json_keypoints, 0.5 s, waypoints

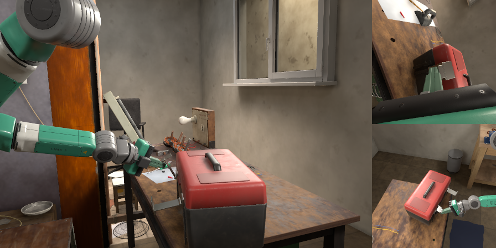R 311 -265 154, 30 -85 -43, -12 -49 87, 0. Base. Camera -638 -32 429, 94 -32 -14, -33 -94 -3
{"arm": {"points": [274.2, -162.9, 205.8, 311.7, -259.8, 145.0, 309.4, -269.5, 162.3]}, "base": [0.0, 0.0, 0.000]}

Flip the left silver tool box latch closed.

{"arm": {"points": [263.1, -182.2, 213.5, 300.7, -279.2, 152.8, 298.3, -289.1, 170.5]}, "base": [0.1, -0.5, 0.000]}
